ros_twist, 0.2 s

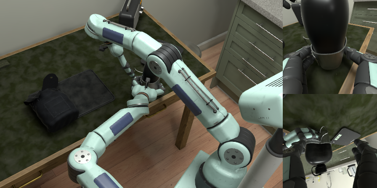R 677 -439 151, -31 -49 -81, 58 -78 25, 150, tips 0 -87 177, 15 86 178, -15 86 179. L 565 -437 51, 33 -84 -43, -93 -36 -1, 74, tips 0 52 176, 15 -44 178, -15 -46 178. Camera 21 536 1265, 33 -56 -76, -82 -57 6

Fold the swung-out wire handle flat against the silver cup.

right_twist: {linear: {x: 0.034, y: -0.049, z: -0.031}, angular: {x: -0.31, y: -0.61, z: 0.10}}
right_gripper: {position: 0.150}
right_thumb: {thumb_x: 0.000, thumb_y: 0.000, thumb_z: 0.000}
right_index: {index_x: 0.000, index_y: 0.000, index_z: 0.000}
right_middle: {middle_x: 0.000, middle_y: 0.000, middle_z: 0.000}
left_twist: {linear: {x: 0.000, y: 0.000, z: 0.000}, angular: {x: 0.00, y: 0.00, z: 0.00}}
left_gripper: {position: 0.060}
left_thumb: {thumb_x: 0.000, thumb_y: 0.000, thumb_z: 0.000}
left_index: {index_x: 0.000, index_y: 0.000, index_z: 0.000}
left_middle: {middle_x: 0.000, middle_y: 0.000, middle_z: 0.000}
